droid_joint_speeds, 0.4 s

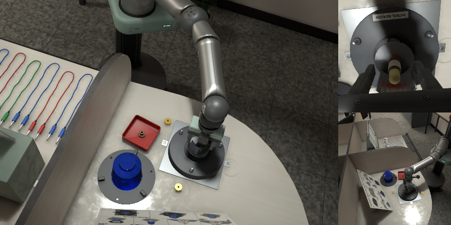R joints -23 77 -71 38 68 89 20, 757 70 95, 0 0 -100, 53 85 0, 70. Torso joints 439. Base. Camera 1218 -300 1169, -47 23 -85, 25 96 12

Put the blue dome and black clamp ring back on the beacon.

[-0.02, -0.17, -0.01, 0.02, -0.11, 0.10, -0.11, 0.36, 0.000, 0.000, 0.000, 0.000]
